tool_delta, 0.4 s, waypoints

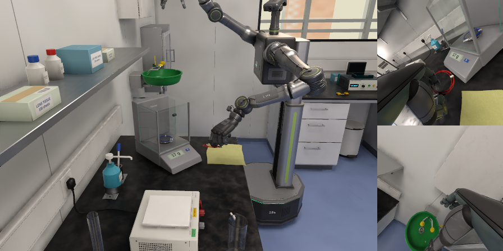R -95 -6 1963, 0 100 0, -100 0 6, 114, tips 18 -13 147, 25 124 148, 5 125 149, -15 125 145, -33 123 122. L 142 654 1273, -8 100 -5, 87 10 49, 3, tips 21 -39 128, 24 -68 130, 8 -53 75, -12 -51 67, -26 -50 61. Camera 761, 0 39 92, 100 1 0

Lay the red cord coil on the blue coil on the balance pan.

R500500500500500500500 L598534487504495491497t501487494i501513493m500500501r500500500l501501501
